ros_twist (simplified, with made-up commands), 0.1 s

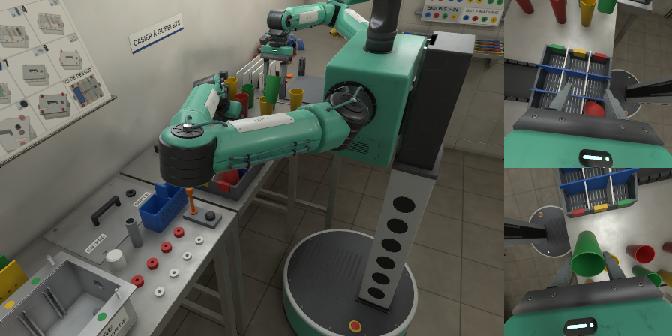R 434 -139 1067, -2 25 -97, 100 5 -1, 59. L 439 154 1034, 2 -59 -81, -100 -4 1, 64. Base. Camera -105 993 1618, 40 -68 -61, -88 -48 -4

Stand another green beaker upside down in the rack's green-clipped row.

right_twist: {linear: {x: 0.045, y: 0.083, z: 0.020}, angular: {x: 0.71, y: 0.04, z: -0.01}}
right_gripper: {position: 0.049}
left_twist: {linear: {x: 0.044, y: -0.039, z: 0.053}, angular: {x: -0.67, y: -0.05, z: -0.01}}
left_gripper: {position: 0.064}
cmd_vel: {linear: {x: 0.000, y: 0.000}, angular: {z: 0.00}}
